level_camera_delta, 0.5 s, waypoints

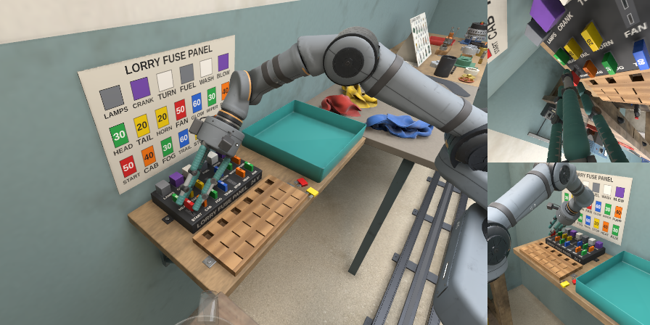R -116 462 451, -44 73 -53, 47 68 56, 34. Base. Camera 542, 2 61 79, 100 -3 0

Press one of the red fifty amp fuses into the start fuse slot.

R501508501501500500492 B500500500
